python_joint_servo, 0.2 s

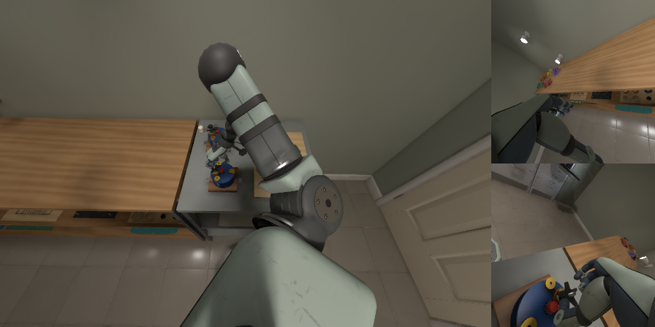R joints 122 13 -40 109 -63 -10 -71, 416 -305 157, -8 0 -100, 57 82 -4, 24, tips 13 14 91, 13 64 91, 5 37 62, -8 34 55. L joints 151 49 52 106 68 -10 -37, 511 279 421, 0 0 -100, -100 0 0, 81, tips 13 10 103, 18 -89 104, 3 -89 105, -11 -90 102. Torso joints 812. Base. Head -54 55. Camera 97 -57 734, 33 -46 -82, -81 -59 0
right.servo_j([2.133, 0.231, -0.694, 1.897, -1.100, -0.168, -1.246])
right.gripper.move(0.024)
right.move_thumb(0.013, 0.014, 0.091)
right.move_index(0.013, 0.064, 0.091)
right.move_middle(0.005, 0.037, 0.062)
right.move_ring(-0.008, 0.034, 0.055)
left.servo_j([2.634, 0.859, 0.913, 1.846, 1.178, -0.169, -0.640])
left.gripper.move(0.081)
left.move_thumb(0.013, 0.010, 0.103)
left.move_index(0.018, -0.089, 0.104)
left.move_middle(0.003, -0.089, 0.105)
left.move_ring(-0.011, -0.090, 0.102)
torso.move(0.812)
base.move(0.000, 0.000, 0.000)
head.move(-0.945, 0.961)

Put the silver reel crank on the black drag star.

right.servo_j([2.073, 0.318, -0.774, 1.804, -1.166, -0.364, -1.388])
right.gripper.move(0.019)
right.move_thumb(0.013, 0.018, 0.090)
right.move_index(0.014, 0.061, 0.091)
right.move_middle(0.005, 0.037, 0.063)
right.move_ring(-0.008, 0.034, 0.056)
left.servo_j([2.635, 0.861, 0.912, 1.846, 1.179, -0.169, -0.641])
